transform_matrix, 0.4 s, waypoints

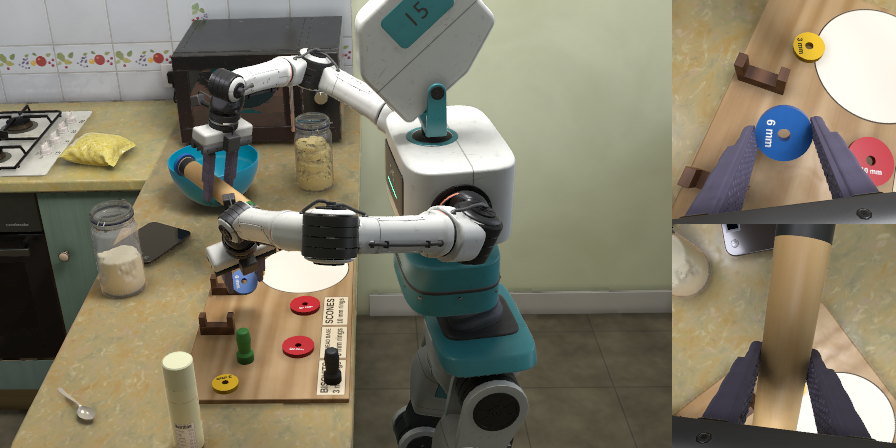R 507 -239 194, 17 -6 -98, -81 -58 -11, 43. L 461 -11 97, 2 -56 -83, -94 -29 17, 54. Base. Camera 412 1594 1074, -8 -88 -47, -99 11 -4
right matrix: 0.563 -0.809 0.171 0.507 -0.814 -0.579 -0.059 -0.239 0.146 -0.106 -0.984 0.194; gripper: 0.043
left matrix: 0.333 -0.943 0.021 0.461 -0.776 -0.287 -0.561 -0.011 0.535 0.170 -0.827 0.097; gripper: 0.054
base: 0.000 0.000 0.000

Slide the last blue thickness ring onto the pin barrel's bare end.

right matrix: 0.071 -0.978 0.194 0.486 -0.997 -0.070 0.008 -0.227 0.006 -0.195 -0.981 0.158; gripper: 0.033
left matrix: 0.387 -0.921 0.037 0.465 -0.462 -0.229 -0.857 -0.017 0.798 0.315 -0.514 0.122; gripper: 0.044
